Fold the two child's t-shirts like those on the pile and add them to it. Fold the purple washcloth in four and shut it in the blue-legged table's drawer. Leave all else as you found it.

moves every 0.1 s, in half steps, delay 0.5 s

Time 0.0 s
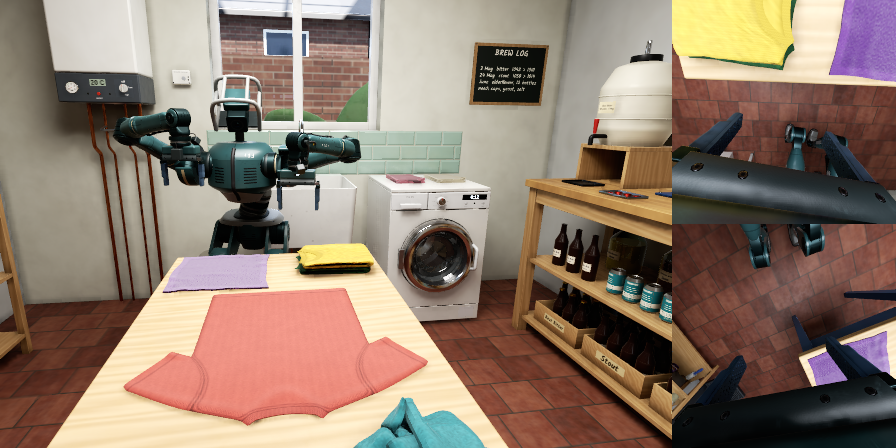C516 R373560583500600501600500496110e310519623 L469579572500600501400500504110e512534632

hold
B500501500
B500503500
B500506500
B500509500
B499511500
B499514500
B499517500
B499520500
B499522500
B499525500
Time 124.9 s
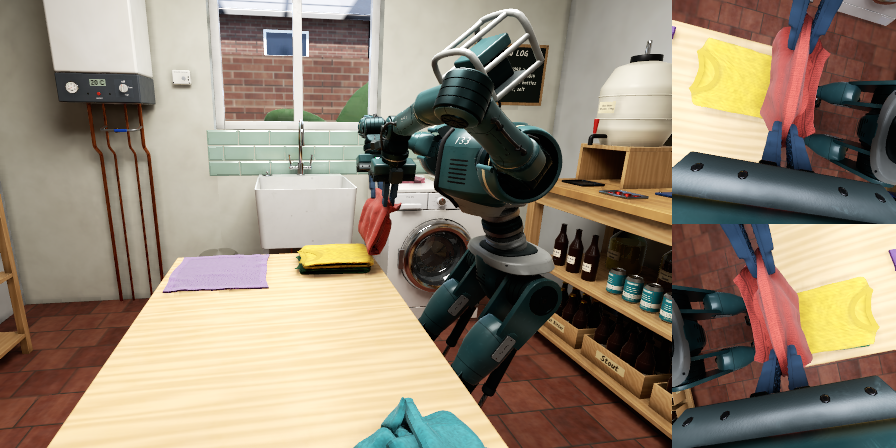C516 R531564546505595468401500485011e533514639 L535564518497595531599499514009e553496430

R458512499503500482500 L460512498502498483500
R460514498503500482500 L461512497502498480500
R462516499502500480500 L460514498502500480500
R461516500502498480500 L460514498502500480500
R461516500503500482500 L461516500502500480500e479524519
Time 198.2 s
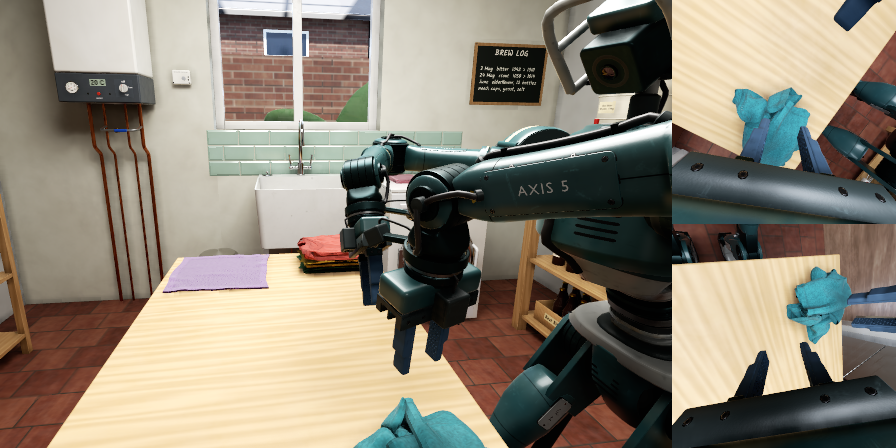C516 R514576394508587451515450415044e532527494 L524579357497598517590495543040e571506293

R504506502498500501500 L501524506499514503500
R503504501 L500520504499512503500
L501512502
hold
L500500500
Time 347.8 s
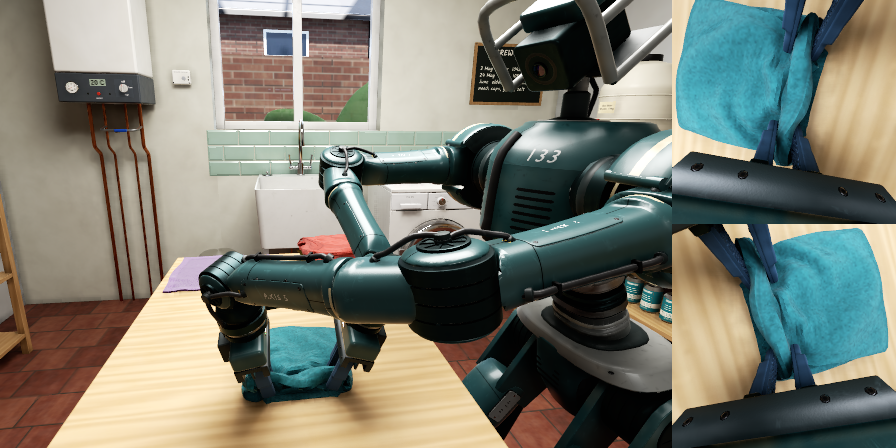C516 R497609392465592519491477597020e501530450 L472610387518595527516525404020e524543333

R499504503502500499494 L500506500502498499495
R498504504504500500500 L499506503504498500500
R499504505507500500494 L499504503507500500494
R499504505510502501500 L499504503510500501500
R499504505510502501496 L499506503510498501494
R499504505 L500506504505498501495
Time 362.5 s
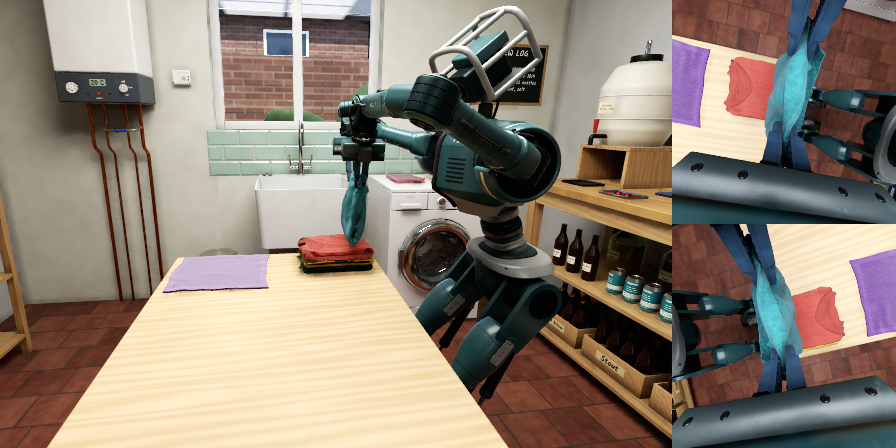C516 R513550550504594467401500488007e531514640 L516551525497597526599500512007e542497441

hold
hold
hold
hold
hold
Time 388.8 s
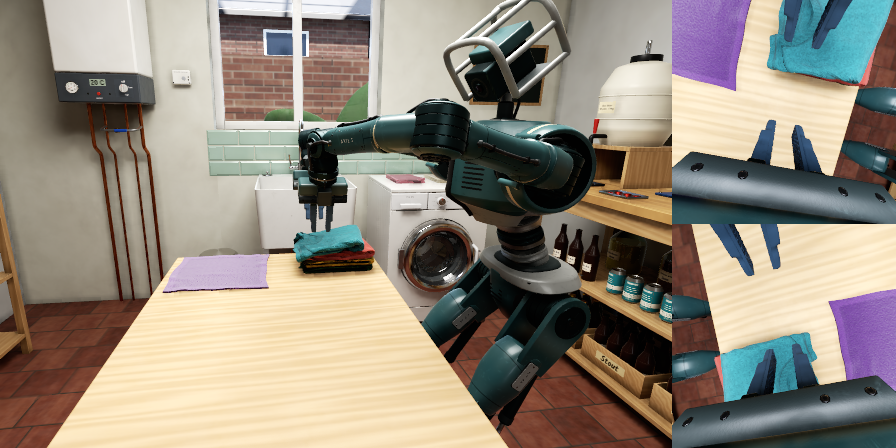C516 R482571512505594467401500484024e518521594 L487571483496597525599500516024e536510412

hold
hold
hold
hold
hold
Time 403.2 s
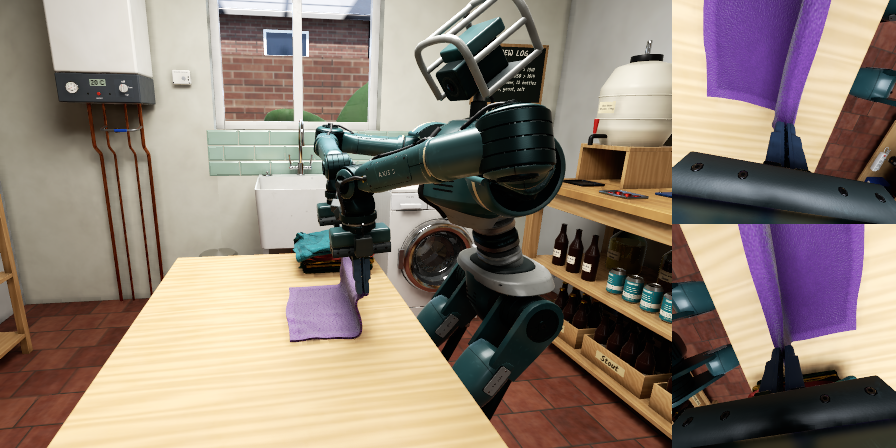C516 R503587485512599502402512485005e494522559 L510588430512599502598488514003e551512374

R460526498505500481500 L456526496502500480500
R464528498503500482500 L461528497502500480500
R467530498502500483500 L464530498503500482500
R471532498503500485500 L469532495503500485500
R474534499504500486500 L474534494502500487500
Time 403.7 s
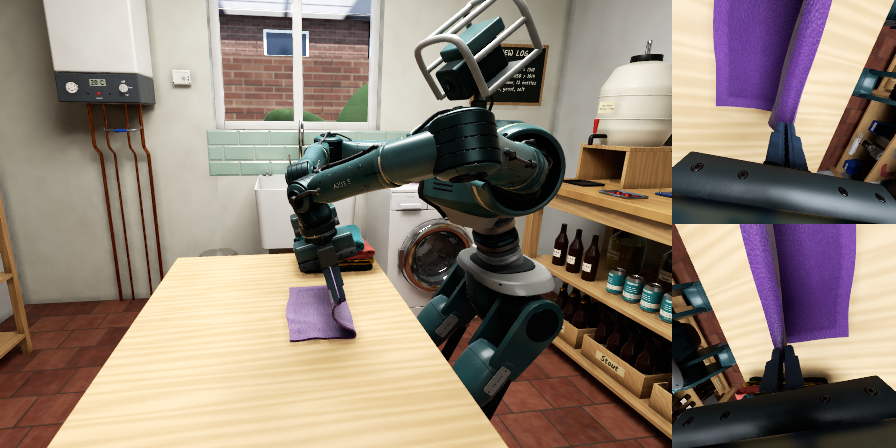C516 R492591484531595505406532486005e493529554 L499592429531595504594468514003e537515383

R478534499503500489500 L477534497500500488500
R482532501501500490500 L480532498498500489500e476524535
R484528500502500492500 L485528497499500491500e480522530
R488524500503500494500 L489522497500500493500e483520523
R495514499 L494514497
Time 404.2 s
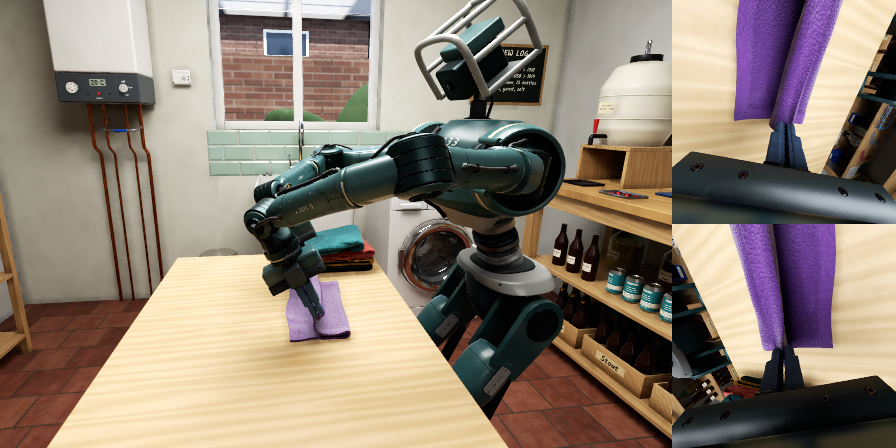C516 R483599483546588507413547487005e494537544 L490601428546588507588453513003e526524393

hold
hold
R498500501500500500500
hold
hold
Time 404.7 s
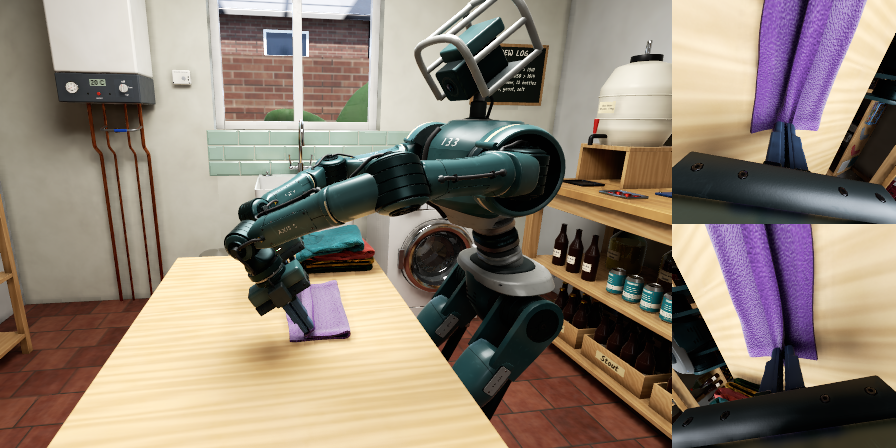C516 R480606483553585508416553488005e496542537 L486607427552585508584447512003e522529400

R501500502499500505505 L500500500500500504510
R500500500499500510513 L500500500499500510516
R498500501498500513500 L500500500498500513500
R499500498497500511505 L498502501497500511504
R495502499497500511500 L493502500499500510500
R489500497498500513500 L490500499500500512500
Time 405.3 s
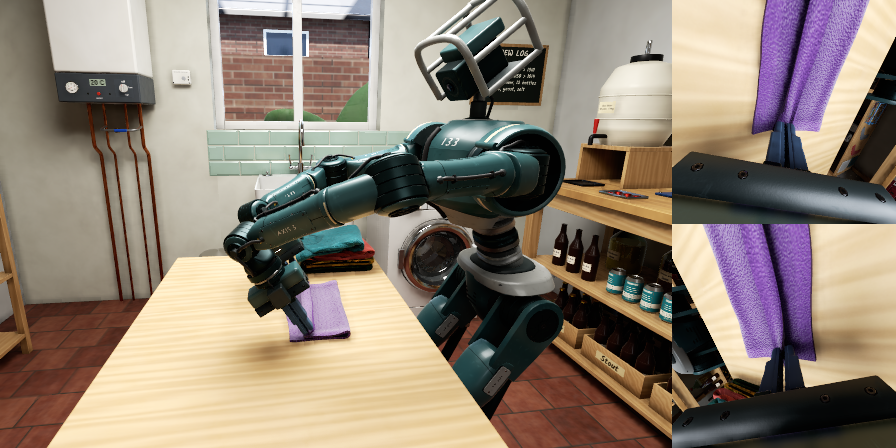C516 R480606483552585507416553488005e496542538 L486607427552585508584447512004e522529400

R485500497500500512500 L485500497498500513500
R480500498500500512500 L480500498498500513500
R477500497498500513500 L476500498498500513500
R475500496498500513500 L475500496498500513500
R475500496498500513500 L475500496498500513500
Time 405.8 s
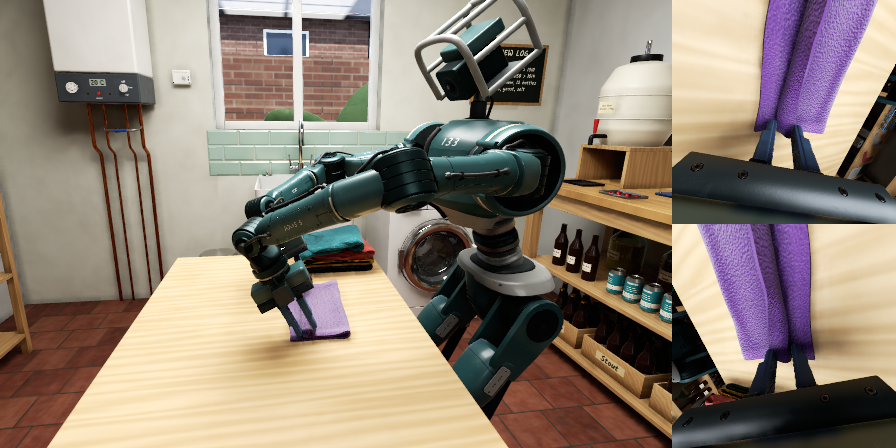C516 R479606483543590506411543487022e495540542 L485608427543590506589457513022e524527396

R475500496497498511500 L475500496499500510500
R476500498497498511500 L475500496500500512500
R480500498499500510500 L480500498500500512500e502490499
R489500497500500507500
hold
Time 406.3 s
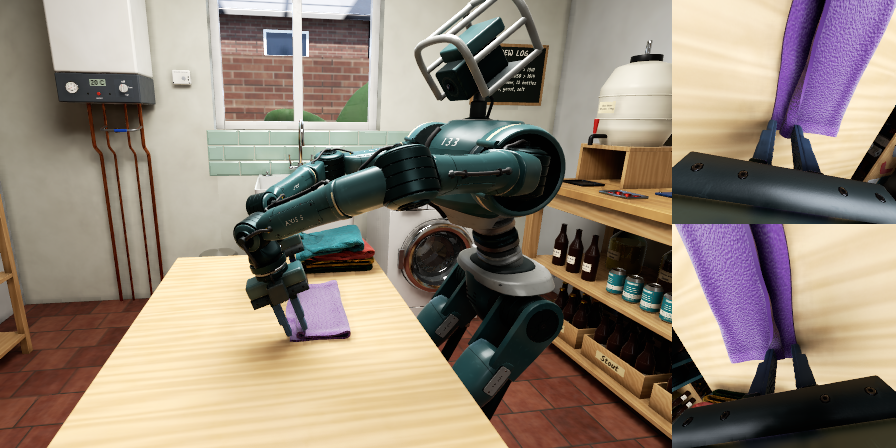C516 R473606482532595505406533487022e495538542 L479608426532595505594468514022e524526396

R500500500
L500500500498500501500
hold
hold
R500492500499500503500 L499496498499500503500
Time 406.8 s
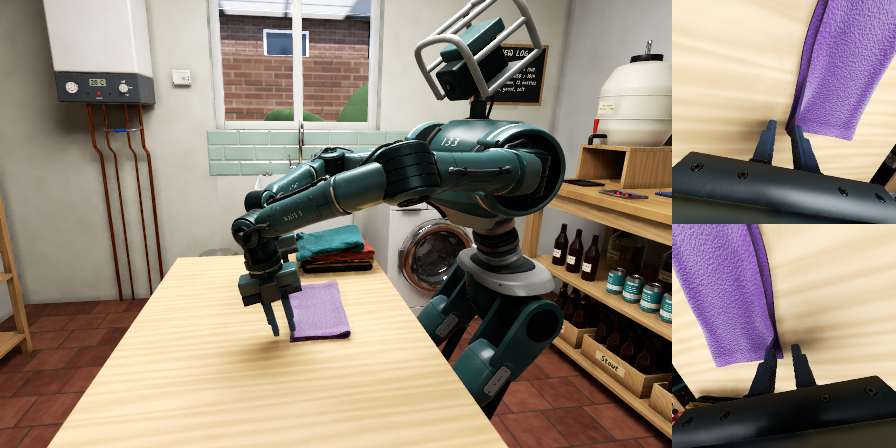C516 R468606482524597504404524485022e495537542 L474607426524597504596476514022e524524396

R497486499499500505500 L497490499500500504500
R497478499498500508500 L499482498500500507500
R497474499499502510503 L499478498499500510503
R497470499498502513503e496468516 L500476496498500513503
R499470498498500513500 L500474493498500513500
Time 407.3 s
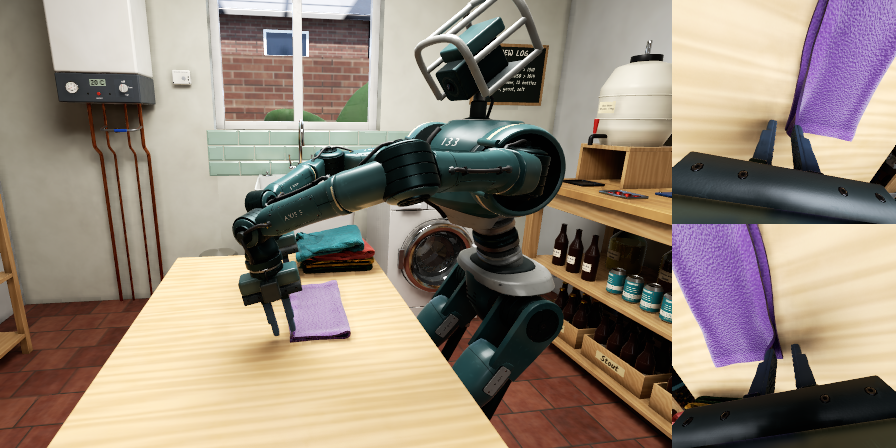C516 R468606482524597503404524485022e494537542 L474607426524597503596476514022e525524396

R502470499500508512500 L502470492499504514500
R503472501500516512500 L504468491502508515500
R509474499499524510500 L512468484504510514500
R518476499500530507503 L518470478504510514503
R525478499501530506500 L523470475504512514500e550482459
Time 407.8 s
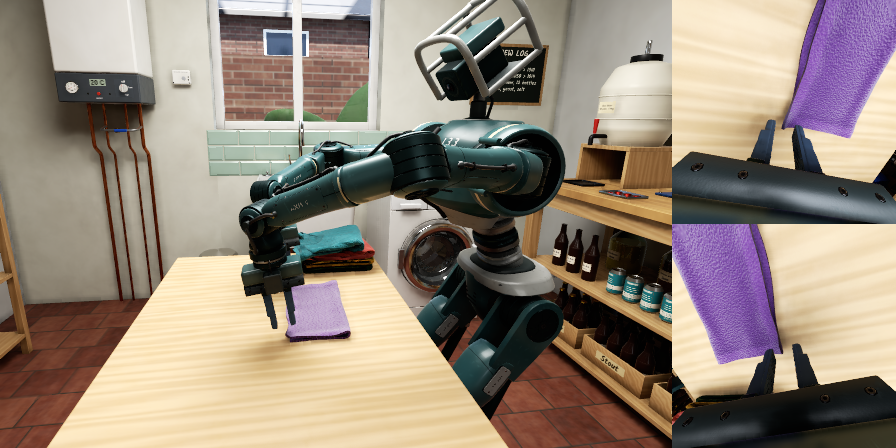C516 R468600481515599502402515486025e494530547 L474602425515599502598485515025e529519391

R528478500501528506500 L526472473505512513500e553484460
R529482502501526506500 L528474472505510513500
R528486500500524504500 L527478475504508511500
R526490501499520503500 L522482478502508508500
R520492502499514503500 L519484480501506506500
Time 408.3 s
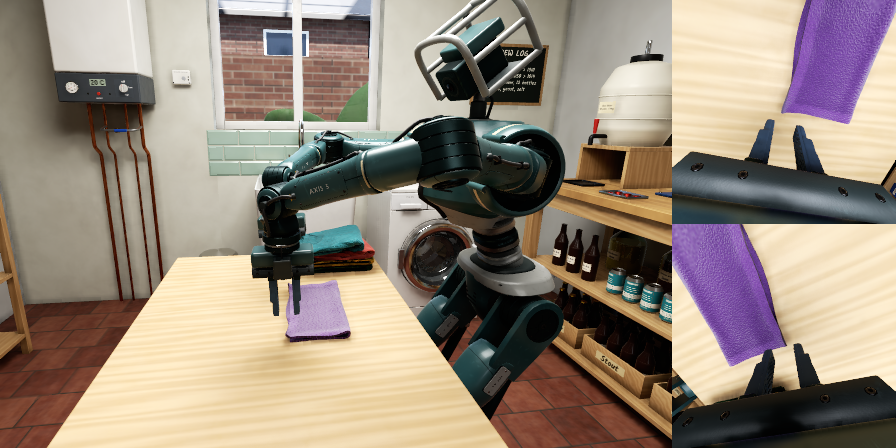C516 R470593481506600500400506505028e493524551 L477594421501600503600498507028e539515382

R512496500499508503500 L512490489
hold
hold
hold
R502496508500498500500 L501502509500496500500
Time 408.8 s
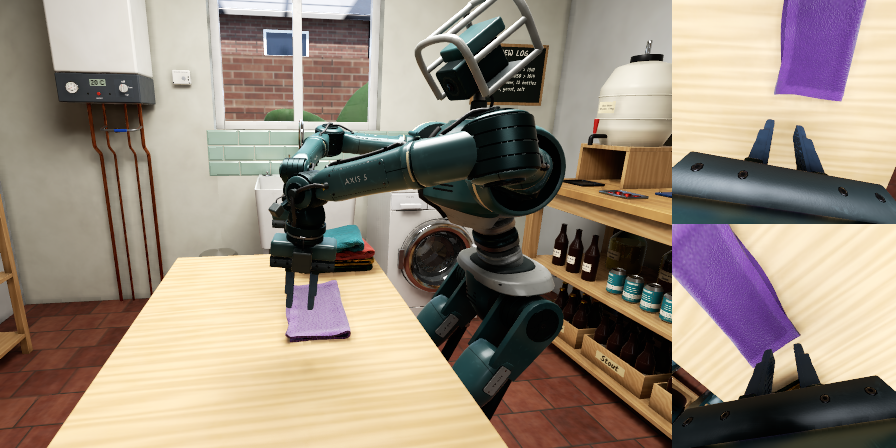C516 R478589482501600500404501527028e494520555 L484588414491599507600509498028e552514373

R504490514498498501500 L500502516501490497500
R505484520497498502500 L500500523501488497500
R506484522497498502500 L500500528501486497500
R510482525498496504500 L501500530501482497500
R509482527498496504500 L500502532501480497500
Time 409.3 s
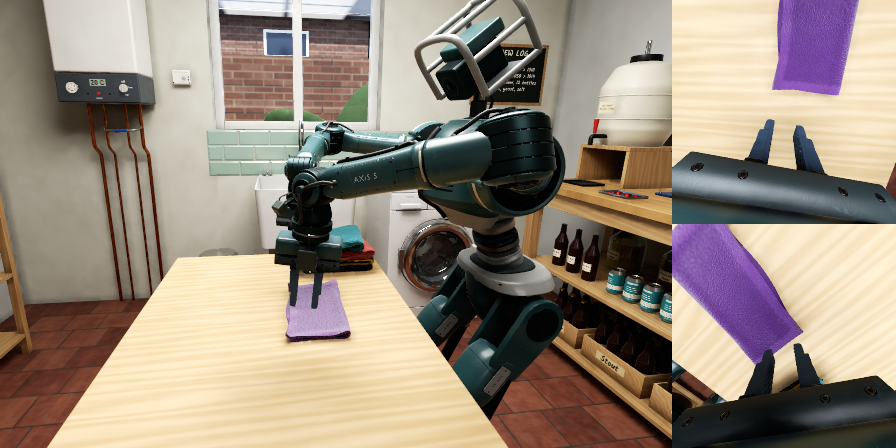C516 R478588482500600500404500529028e494520555 L485587413490599507599510498028e553514373

R510480529497496502500 L501502534501480497500
R511478531497496502500 L500502537501478497503e478490517
R512478532495496503500 L500502539502476496500e475486521
R511476535496496505500 L501502541502476496500
R512476537496496505500 L500502544502474496500
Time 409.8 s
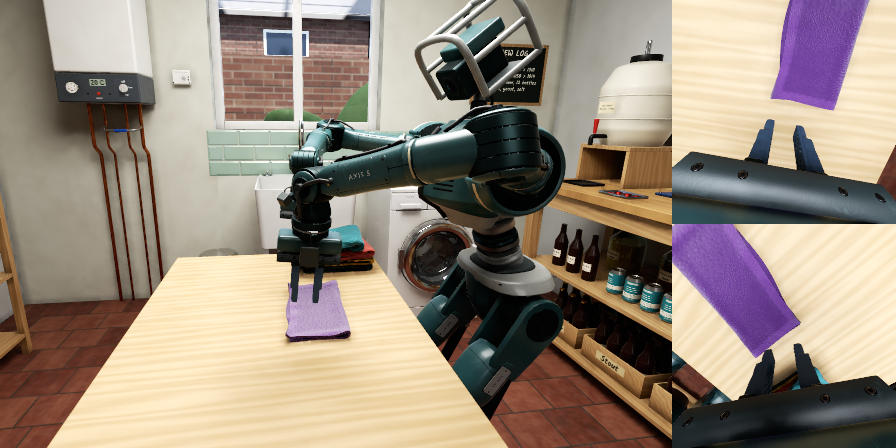C516 R480584488497600497403498526028e495517564 L485587420492599507599507512028e548513376

R514476536495494503500 L501502546502472496500
R515476538495494503500 L501504546501472495500
R516476539496494505503 L501506546501472495500
R516478539494494506500 L498506545501470495500
R516480539494494506500 L499506547502468496500e472488532
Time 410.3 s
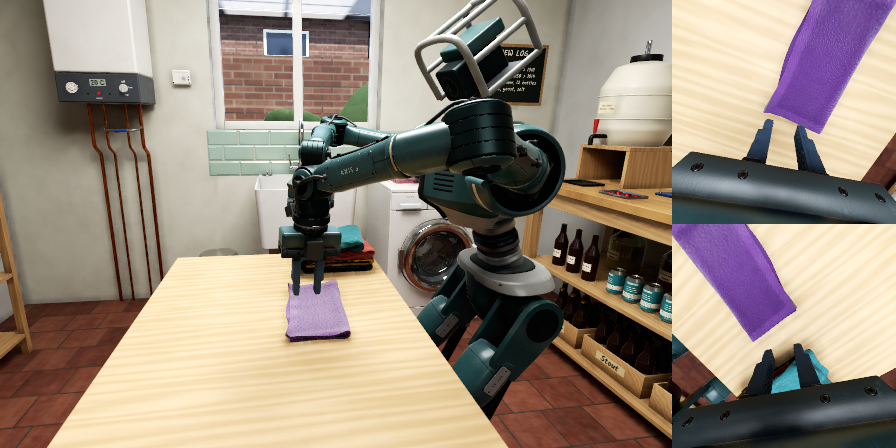C516 R483578496494600493403495523028e498514576 L485588430493600506594504533031e542510381

R518480538493496504500 L500506548502468496500e472492532
R518482538495494503500 L501506546501468495500e472496532
R518484536496494505500 L500506544501468495500
R519484537494494506500 L500508544501468495500
R519486537494494506500 L501508546501468497500
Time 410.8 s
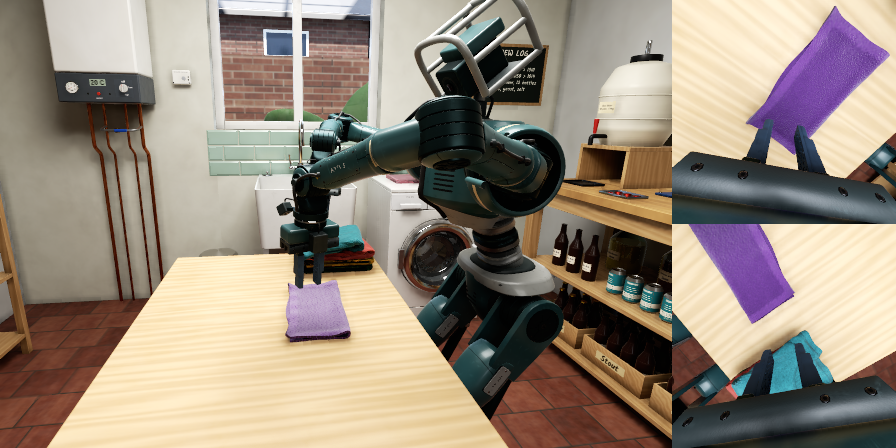C516 R487572507490599487402492518031e504512590 L485589443496600506582499557031e534509389

R518488536496494505500 L500508544499468498503
R519490533498494504500 L499508542497468499500
R519490533498494504500 L498510540497468499500e479492540
R519490533498494504500 L499512538497468499500e479496540
R519492533498492504503 L500514537497470499500e481498539
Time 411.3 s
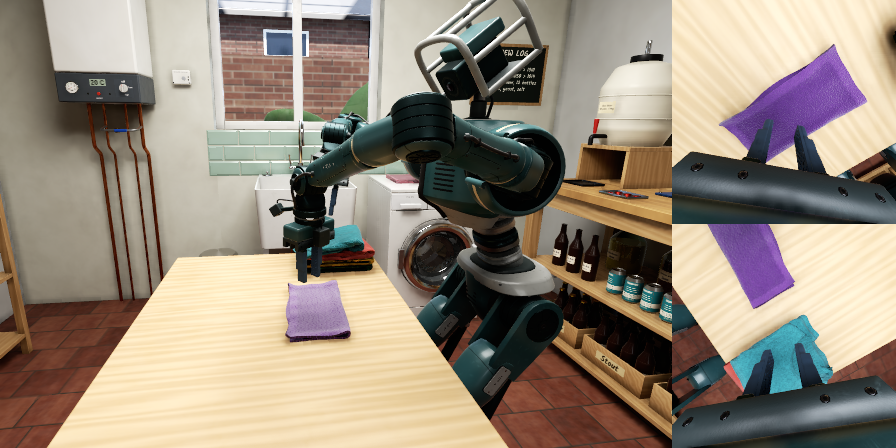C516 R492567517486597481402488513031e513513603 L485591455499600506561495579031e527508397

R517492529499492503500 L499516535497472499500e483498538
R518494527499494503500 L498516533497472499500
R518494527498496504500 L499514531499472498500
R517494525498496504500 L500516528499474498500
R515494522499494503500 L500516528497476499500
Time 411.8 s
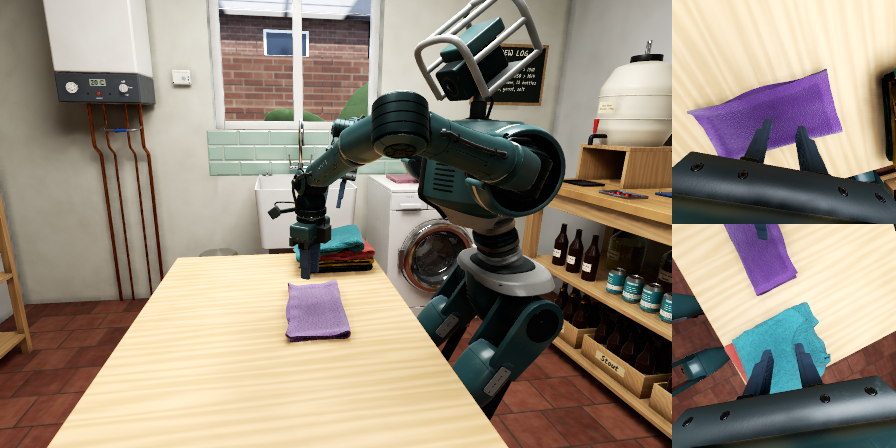C516 R497564526483596477402484507031e523516614 L484594466499600503535497594034e521507408

R516496521499494503500 L499516526497478499500
R515498519498496504500 L499512522497480499500
R514498517498496504500 L499512519498480501500
R511498515 L501512518500482500500
R510500513500496500500 L500512516499484498500
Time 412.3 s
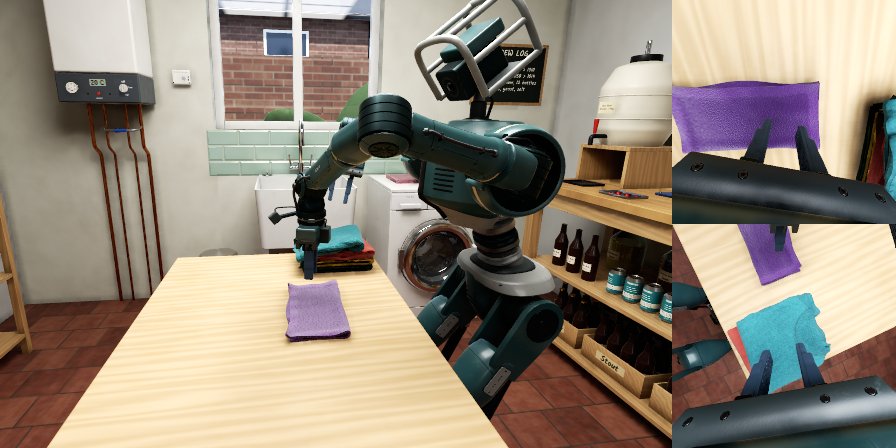C516 R501563534481595474402481503034e533519621 L484598475499600501511499599034e517509417

R507500512 L499510514499486498500
R504498511498498501500 L500508512500490500500
L500504507500494500500
hold
hold
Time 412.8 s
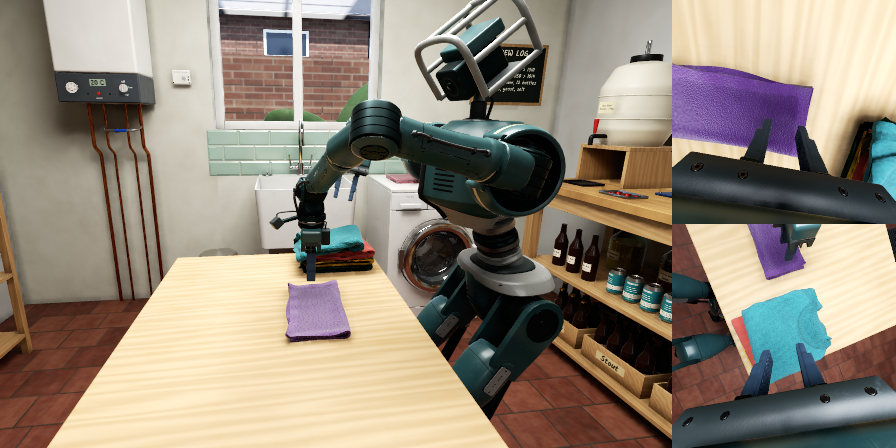C516 R505562538479594472402478499034e540522625 L484601480500600499492501600034e514510423

hold
hold
hold
L502516499500500500503
L503534498500500500506e495514507
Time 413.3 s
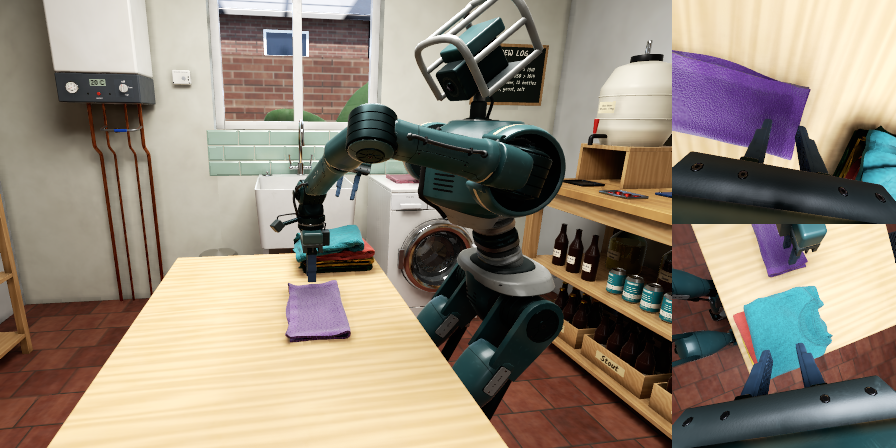C516 R506562540479594471403478498034e543523626 L484603482501600498486502599034e514511425

L506542499e494516510
L504538500
L503524501
hold
L502506499
hold
L502506499500500500492
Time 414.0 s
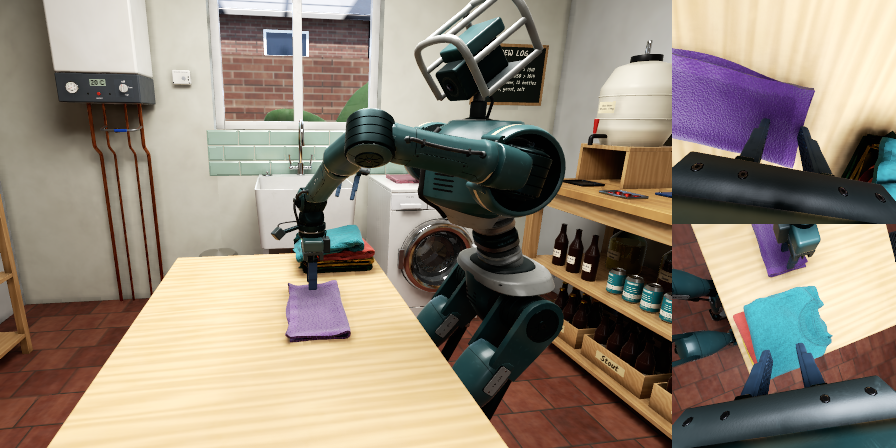C516 R506562540479594471403478498034e543523626 L485610482501600498485502599040e513515427

R500500500
L501506495500500500490
L503506494
L502506492499500498494
L502506492
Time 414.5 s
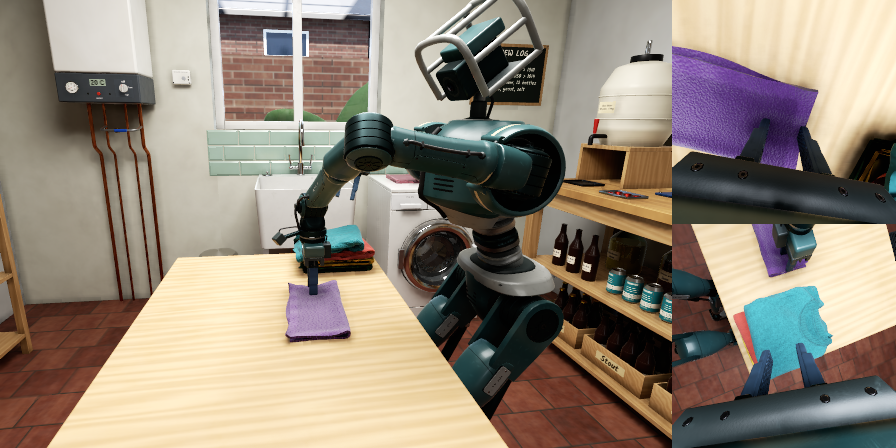C516 R506562540479594471403478498034e543523626 L485611482500600499485501599037e513515427

L502506492499500498494
L502506492
L502506492500500500494
L502506492
L502506492497500499496
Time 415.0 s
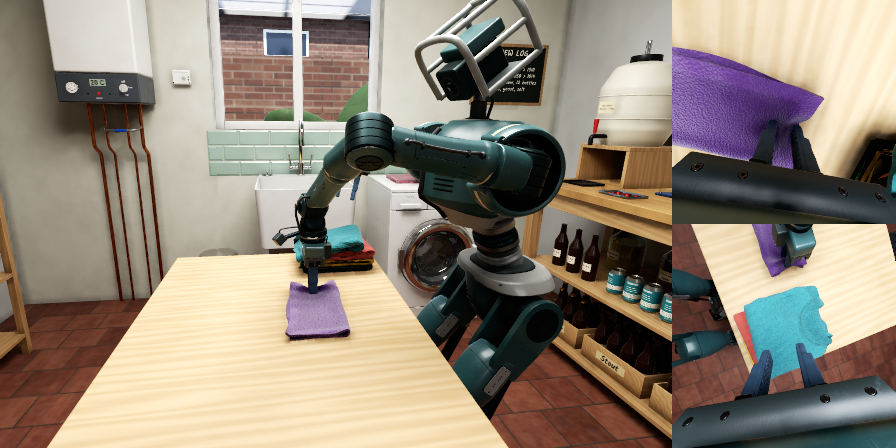C516 R506562540479594471403478498034e543523626 L485611481500600499485501599021e513515426

L502506492497500499500
L502506492
L501506490
L501506490
hold
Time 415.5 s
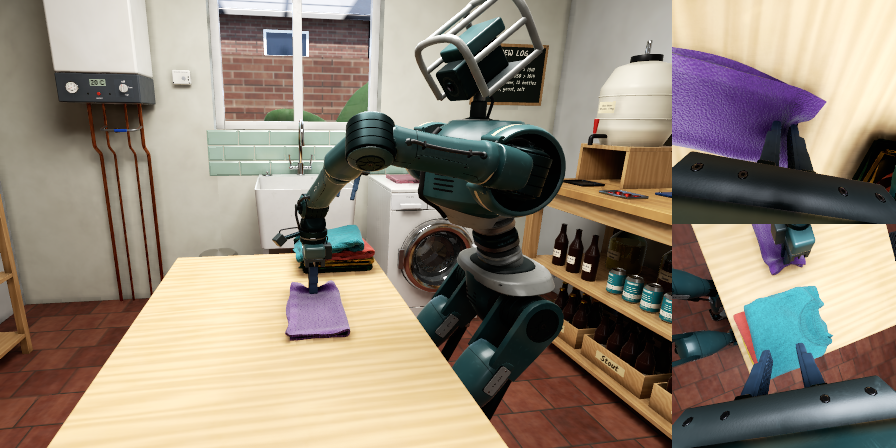C516 R506562540479594471403478498034e543523626 L485611480500600499485501599007e513515425

hold
hold
L501500495502500499500
L501494495504500500500
L501486495505500501500
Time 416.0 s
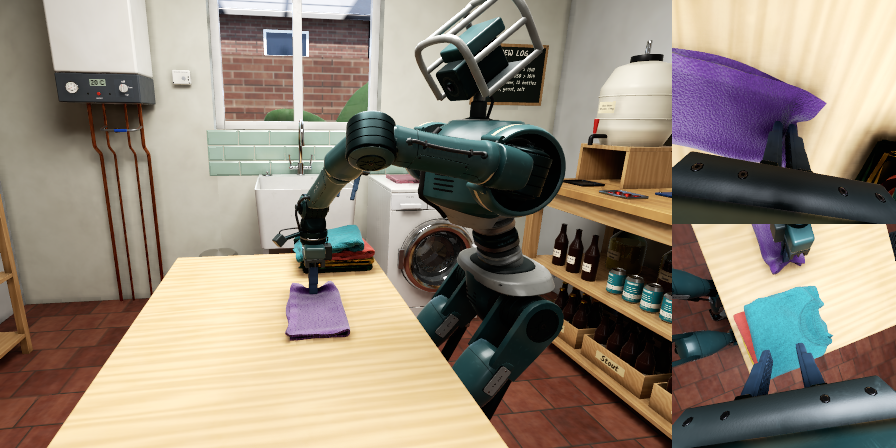C516 R506562540479594471403478498034e543523626 L485611479500600499485501599007e513514424

L501480495505500501500
L501476495507500500500
L499474491510500501500
L501472486510500501500
L503470482510500501490e518482464
L503468477510500501500
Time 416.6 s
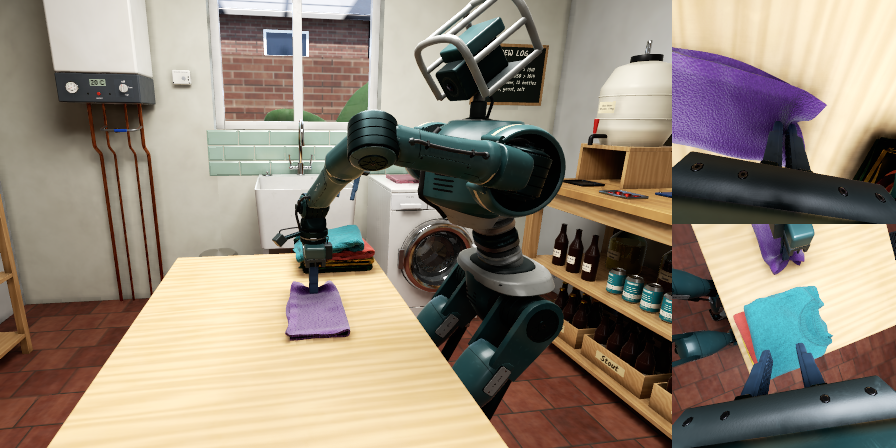C516 R506562540479594471403478498034e543523626 L486609478500600502485498599006e515513420

L504470475512500500500
L504470467513500502500
L504472463514500501500
L504474459514500501500
L506478455514500501500
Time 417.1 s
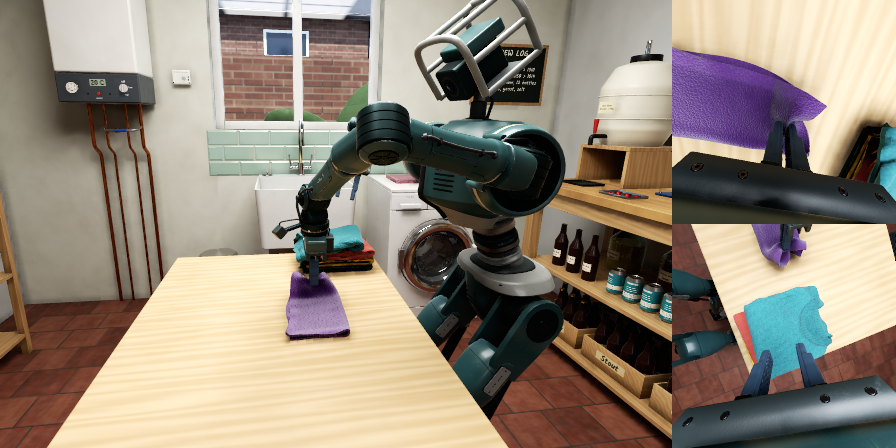C516 R506562540479594471403478498034e543523626 L486601475498599510485489598005e519509410

L507482452513500502500e543504443
L505486453513500502500e543506447
L504492470510500501500
hold
hold
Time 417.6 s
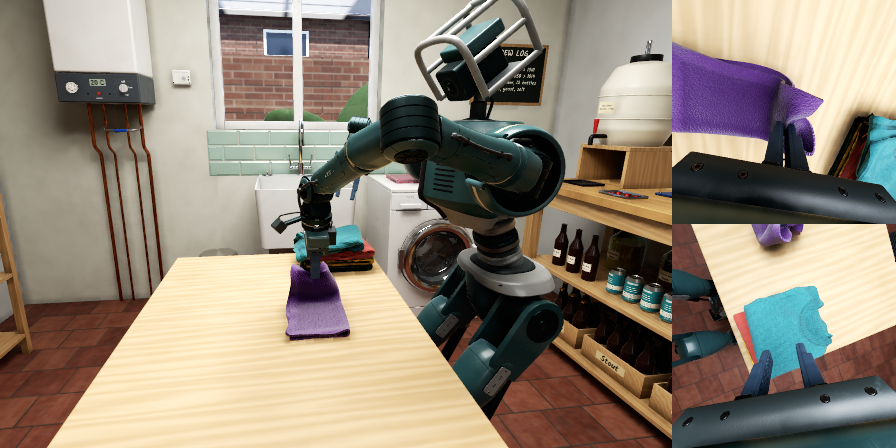C516 R506562540479594471403478498034e543523626 L487594465497597522486477596005e529509394

hold
hold
L503500477505500501500
L505500458513500502500
L507502448515500503500
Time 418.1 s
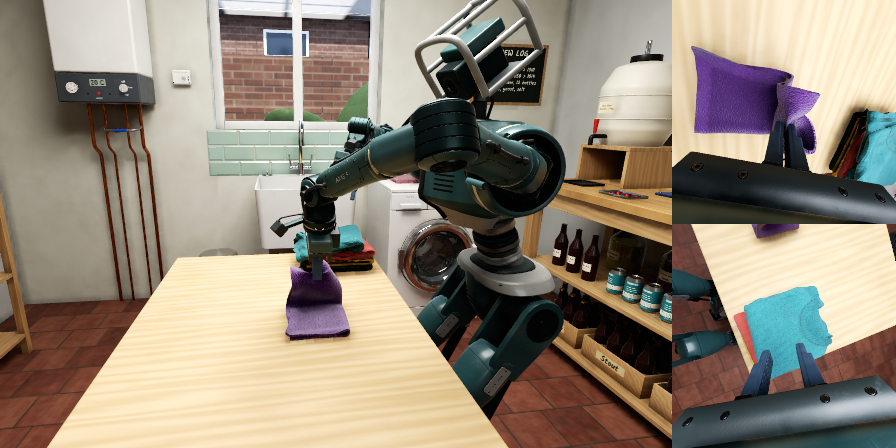C516 R506562540479594471403478498034e543523626 L488591457496595530486470594004e535510387

L505506453515500503500
L504512459514500501500
L503516461513498502500
L505520465513498502500e533522477
L504520470513500502500e527518482
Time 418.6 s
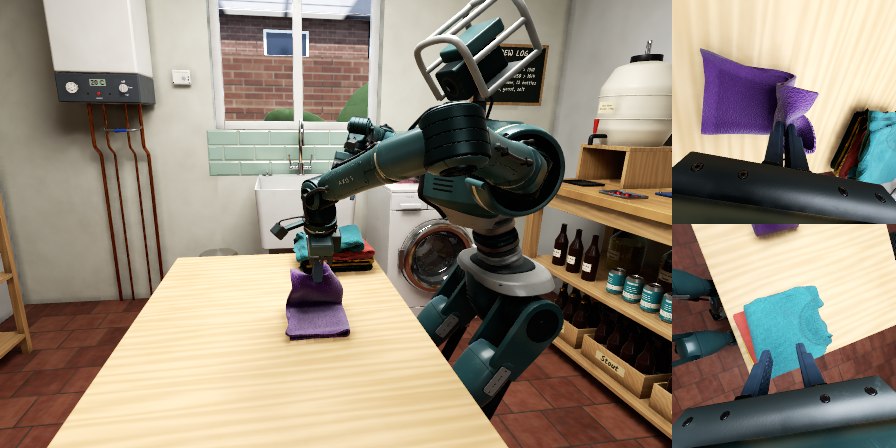C516 R506562540479594471403478498034e543523626 L489591451495594535487465593004e542514380

L502522476512500500500
L502524480512500500500
L503524485510500501500
L500524488509500504500
L500522493508500502500
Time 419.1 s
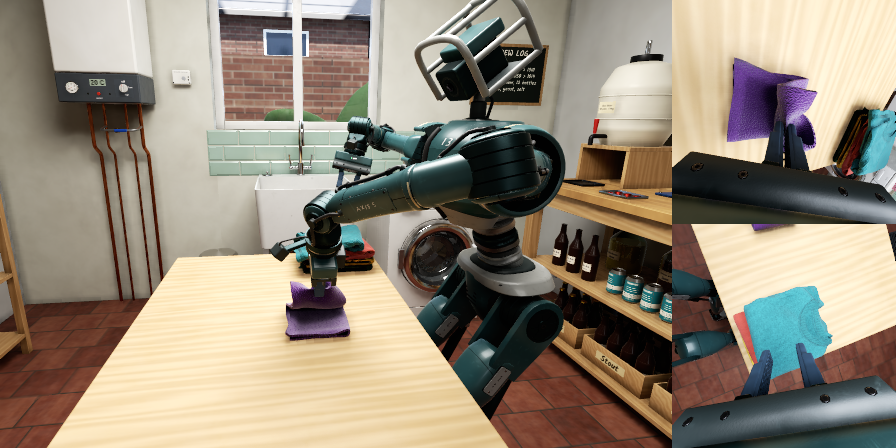C516 R506562540479594471403478498034e543523626 L491595441493588546487453587004e551521373

L501520495507500500500
L499518498507500500500
L500514500507500500500
L500508500
hold
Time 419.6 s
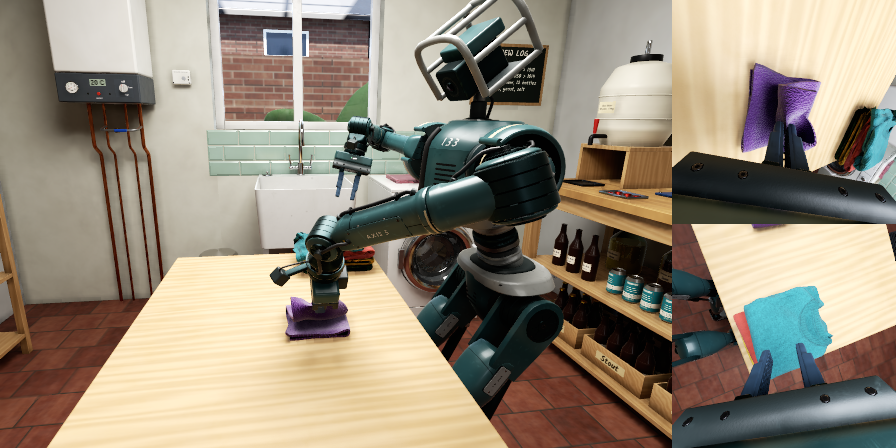C516 R506562540479594471403478498034e543523626 L491601436492584554488445583004e555526370

hold
L501500502
hold
hold
L499500503503500501500
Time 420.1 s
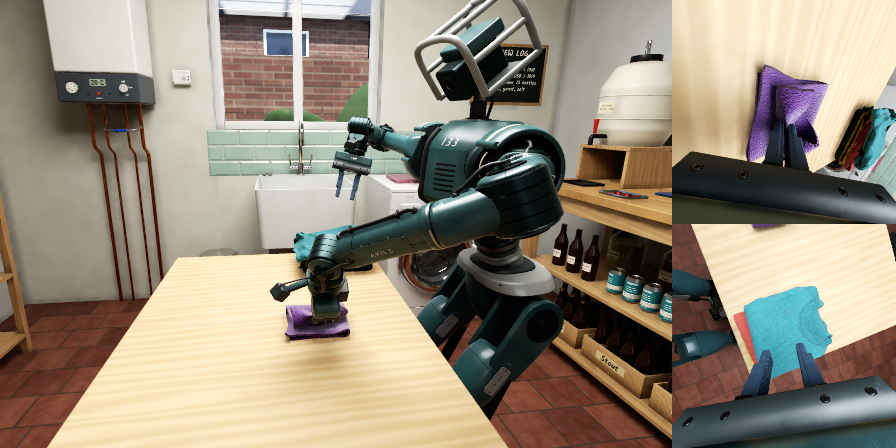C516 R506562540479594471403478498034e543523626 L491605436492581558488441580004e555529370

L499500503505500501500
L499500503507500500500
L500500504507500500500
L500500504507500500500
L499500505508500502500
L498500504508500502500
L499502503510498501500
L501500502512500500500
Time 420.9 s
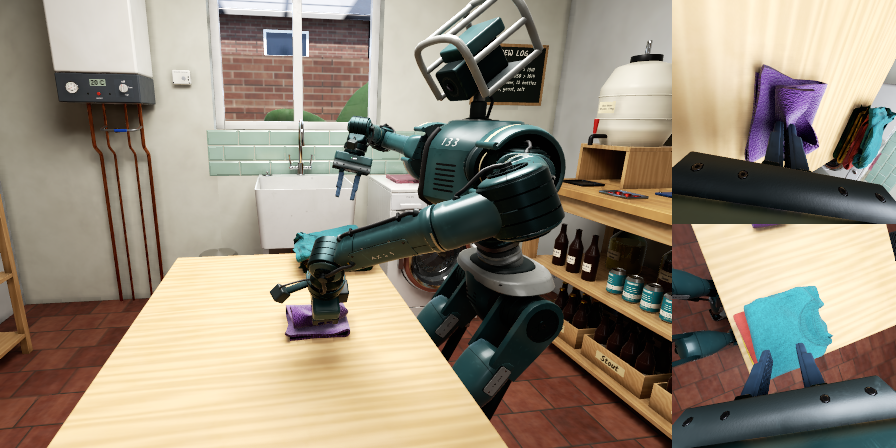C516 R506562540479594471403478498034e543523626 L491605436491579561488439578004e555530370

L501500502510500501510
L501498502508500502500
L499496503508500502509
L500496500
L501498497
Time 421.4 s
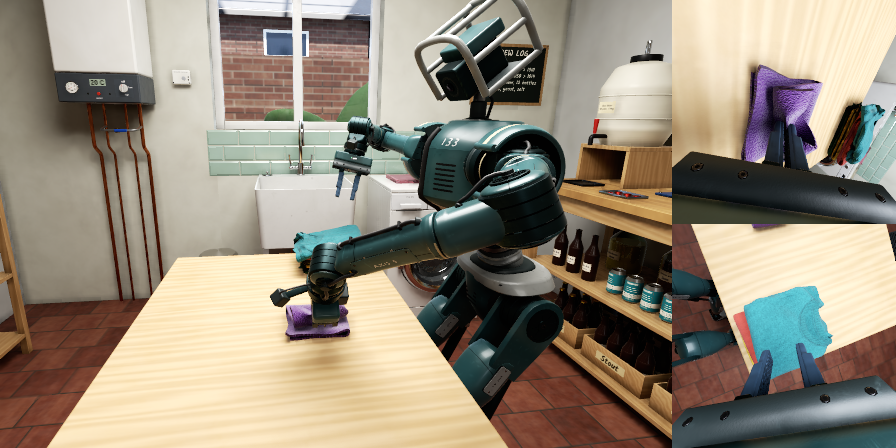C516 R506562540479594471403478498034e543523626 L491605437490574566489433573004e557533369

L500498496
L500498493497500499503
L503498485495500499500
L503498477492500498500
L503500473490500499500
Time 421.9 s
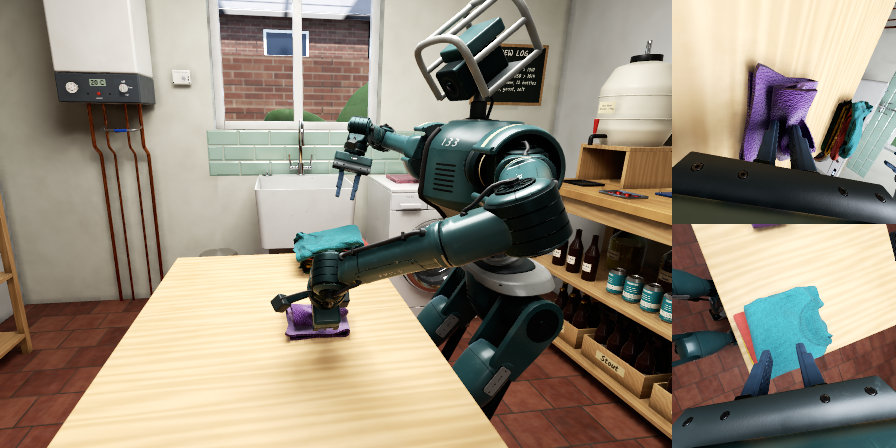C516 R506562540479594471403478498034e543523626 L491604437489570571490428569016e558534369

L503502473487500498500e505484497
L504500475487500498500e503484498
L504500475490500499500e505486497
L505502476490500499500e505490497
L502500480489500497500
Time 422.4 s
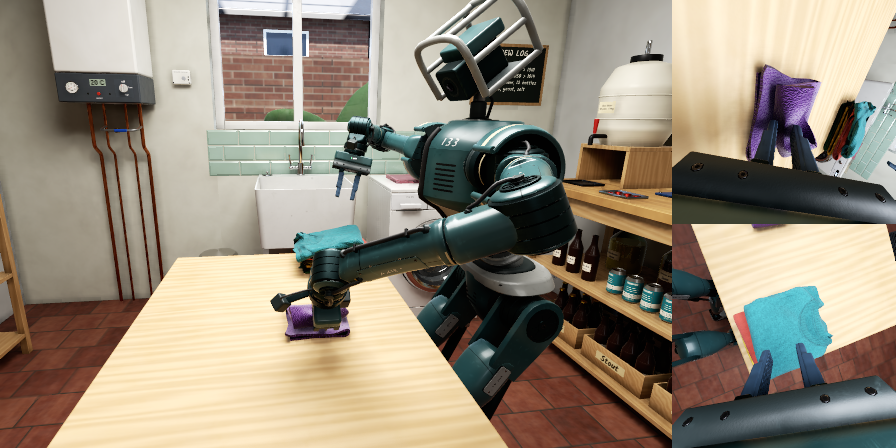C516 R506562540479594471403478498034e543523626 L491604433490573568489432572019e560533368

L503498485487500498500
L502496487488500500500
L503492489490500499500
L500488488489500497500
L499486491489500497500
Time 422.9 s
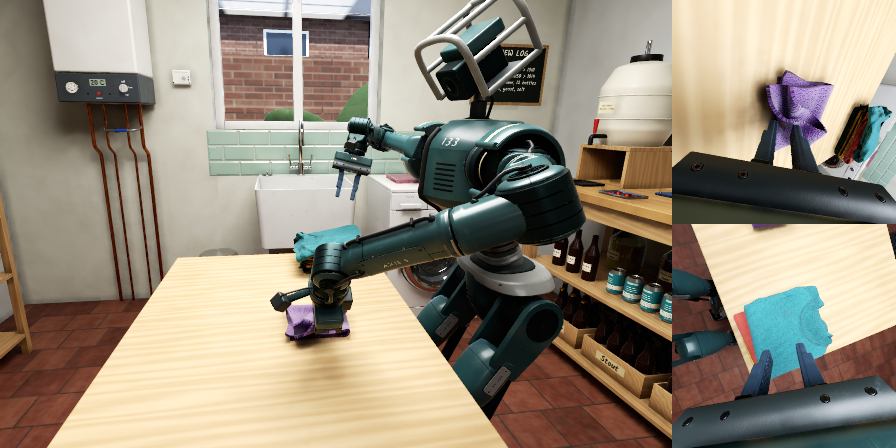C516 R506562540479594471403478498034e543523626 L493604427491580560488440579019e561529368

L500484493490500499500
L502484496490500499500
L501484497493500500500
L501484497493500500500
L501484497493500500500
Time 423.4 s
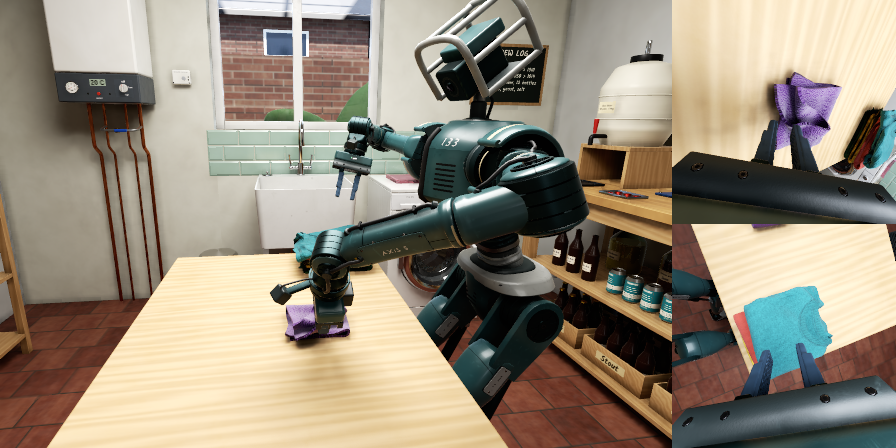C516 R506562540479594471403478498034e543523626 L493602423493586551487448585019e561526368

L501486497495500499500
L500490500496500498500
L500494500497500499500
hold
hold
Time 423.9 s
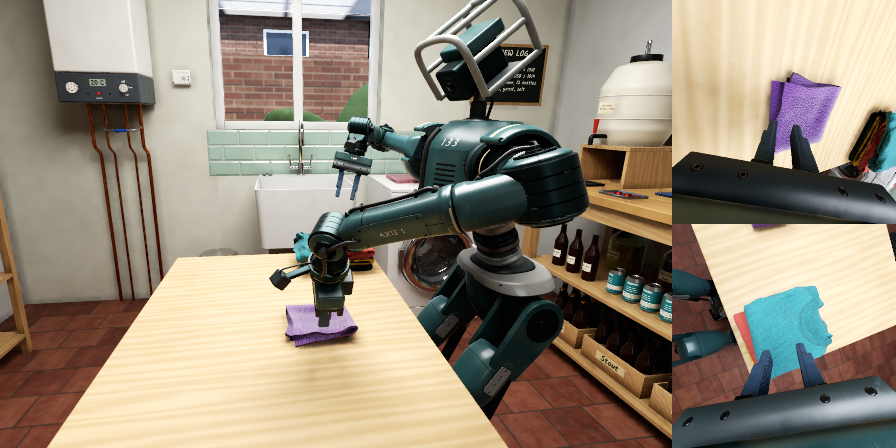C516 R506562540479594471403478498034e543523626 L493598422493589545487455588019e561524368

hold
L498500508496500500503
L497498515490500499505
L496498521487502498500
L495498524485500497500
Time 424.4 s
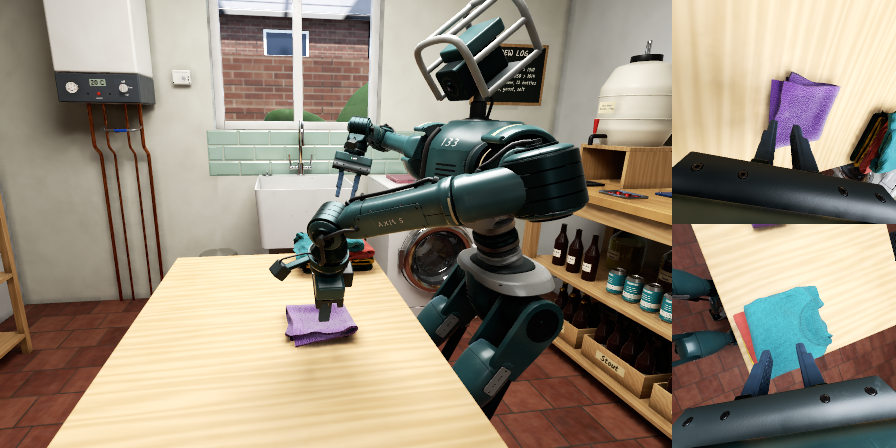C516 R506562540479594471403478498034e543523626 L493596422494591542486458590019e561523368

L495498528482500497500
L496498533480500498506e457474525
L495498535477500497500e448470534
L494500538477500497503e443470542
L494500538475500496500
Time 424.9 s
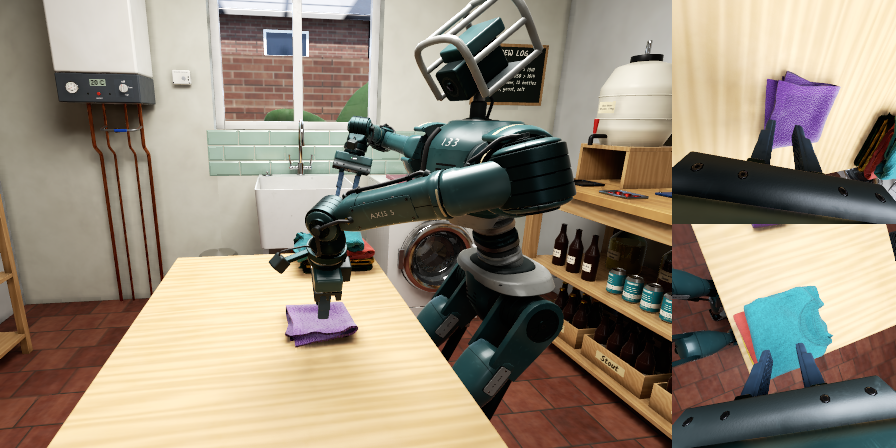C516 R506562540479594471403478498034e543523626 L492595426495594533486466593024e556520370

L495500540475500496500
L494500545475500496500
L493504548475500496500
L492510551475500496500
L493516548476500498503
